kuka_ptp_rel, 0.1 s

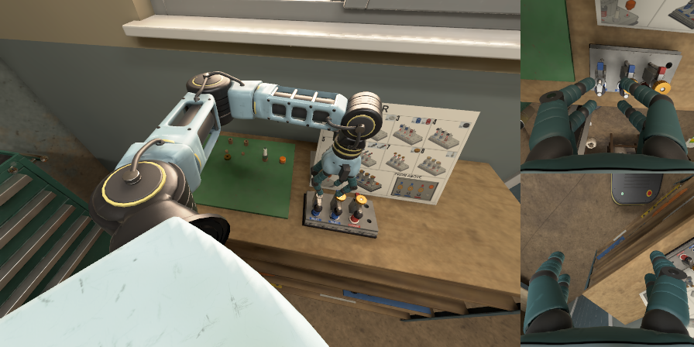R joints -5 135 22 118 -44 80 125, 376 -264 304, 0 0 -100, 0 100 0, 112, tips 19 -66 131, 19 66 131, -19 66 131, -19 -66 131. L joints 86 51 -85 112 -91 93 14, 440 178 143, 0 -1 -100, 69 -72 0, 33, tips 19 25 131, 19 -24 131, -19 -24 131, -19 24 131. Torso joints 690. Base. Head 51 50. Camera 102 58 566, 40 50 -77, 78 -63 0

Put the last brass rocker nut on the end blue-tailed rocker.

L: PTP_REL {A1 -1.04, A2 5.06, A3 0.02, A4 1.42, A5 -0.46, A6 -0.85, A7 2.80}
L: GRIP(32.8)
